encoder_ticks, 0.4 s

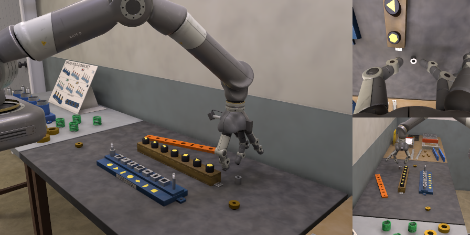R joints 38 61 17 70 -35 61 -33, 661 -317 929, -1 0 -100, 100 0 -1, 41, tips 0 -33 176, 30 124 157, 0 32 178, -30 122 159. Torso joints 879. Camera -182 -915 1382, 67 69 -29, 71 -70 0
2475,2741,2242,2845,1644,2744,1670,41,0,-33,176,30,124,157,0,32,178,-30,122,159,879

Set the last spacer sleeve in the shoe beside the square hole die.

2477,2791,2235,2780,1641,2752,1646,42,0,-33,176,30,124,157,0,32,178,-30,125,156,879
